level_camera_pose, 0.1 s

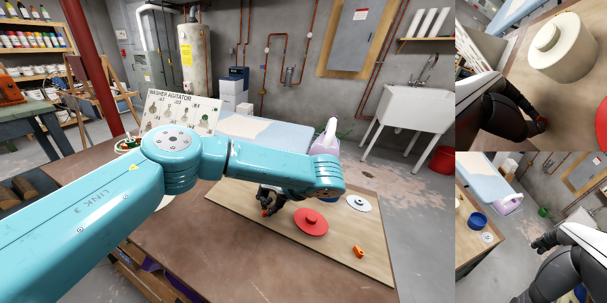R 438 19 67, 0 100 0, 31 0 95, 96, tips 15 -12 123, 21 106 124, 4 106 125. L 116 410 336, -15 98 -9, 49 0 -87, 0, tips 15 -38 125, 16 -57 125, 6 -43 73. Base. Head 18 32. Camera 440, 0 53 85, 100 0 0
R610505267500600500531500595096t500500500i500500500m500500500 L529602334485598491549500413000t500500500i500500500m500500500 B500500500 E500500

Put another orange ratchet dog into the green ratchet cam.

Lt501491498i501506498m500500497
